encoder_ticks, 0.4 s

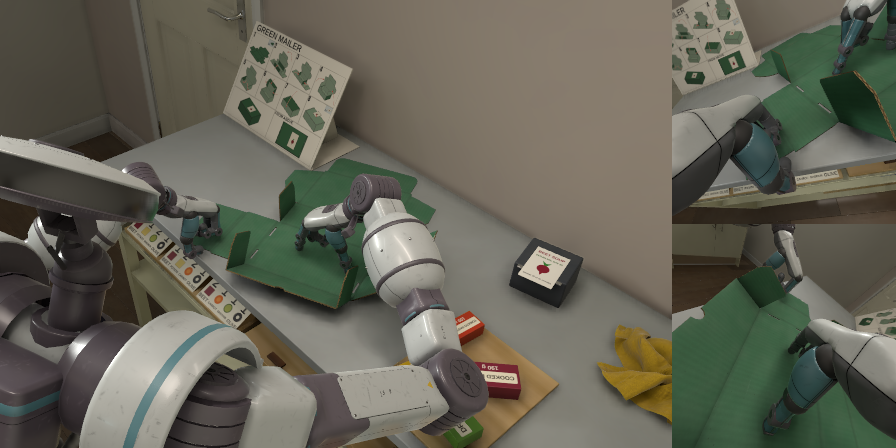R joints 84 30 -51 90 80 -76 -38, 757 -30 17, 0 1 -100, 14 99 1, 84, tips 20 -14 152, 20 127 153, 9 54 91. L joints 50 44 -19 118 45 -79 30, 676 239 -4, -6 -17 -98, -99 15 4, 1, tips 24 -29 133, 30 -52 80, 7 -50 80. Torso joints 393. Base. Camera -271 -556 1059, 70 34 -63, 45 -89 2
3000,2391,1467,3069,2962,1187,1620,84,20,-14,152,20,127,153,9,54,91,2620,2545,1827,3387,2558,1148,2388,1,24,-29,133,30,-52,80,7,-50,80,393,0,0,2048

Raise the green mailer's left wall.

2987,2386,1460,3049,2957,1198,1602,80,21,-10,153,21,126,154,9,54,91,2631,2538,1822,3373,2558,1148,2383,2,24,-28,134,30,-52,80,8,-50,80,392,0,0,2048
